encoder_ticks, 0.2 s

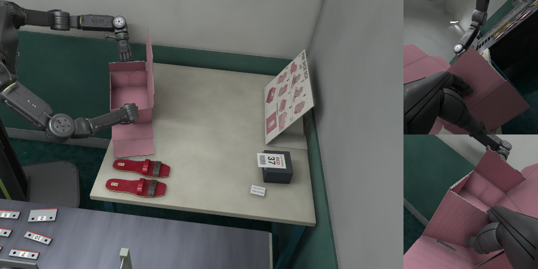R joints 46 33 -57 68 103 -62 -66, 529 -116 830, -10 22 -97, 20 96 19, 0, tips 9 39 102, 18 45 106, 3 51 107, -11 39 102, -23 41 92. L joints 51 38 -48 64 111 -78 -81, 557 181 924, 0 -32 -95, 1 95 -32, 67, tips 12 5 105, 17 -74 105, 4 -76 105, -11 -78 102, -23 -80 89. Torso joints 760. Base. Camera 477 -1431 2045, 22 67 -71, 97 -25 6
2569,2425,1399,2820,3219,1345,1297,0,9,39,102,18,45,106,3,51,107,-11,39,102,-23,41,92,2634,2477,1502,2780,3313,1164,1123,67,12,5,105,17,-74,105,4,-76,105,-11,-78,102,-23,-80,89,760,0,0,2048

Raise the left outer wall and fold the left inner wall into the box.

2567,2414,1398,2794,3224,1337,1282,0,20,76,76,16,20,92,4,33,98,-11,39,102,-23,41,92,2641,2452,1485,2738,3350,1161,1084,48,13,-15,107,17,-67,105,4,-70,104,-11,-77,102,-23,-78,91,758,0,0,2048
